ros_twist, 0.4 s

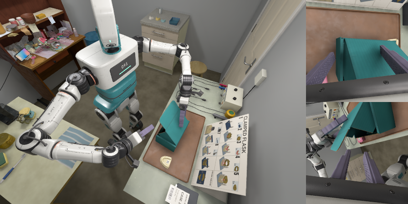R 449 -172 219, 5 87 -48, -43 -42 -80, 35. L 557 47 127, 28 -36 -89, 21 -88 42, 122. Base. Camera 639 -439 881, -33 51 -79, 82 58 3

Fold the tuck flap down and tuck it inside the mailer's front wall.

right_twist: {linear: {x: 0.043, y: -0.005, z: 0.007}, angular: {x: 0.58, y: 0.45, z: 0.00}}
right_gripper: {position: 0.038}
left_twist: {linear: {x: 0.000, y: 0.000, z: 0.000}, angular: {x: 0.00, y: 0.00, z: 0.00}}
left_gripper: {position: 0.122}
cmd_vel: {linear: {x: 0.000, y: 0.000}, angular: {z: 0.000}}
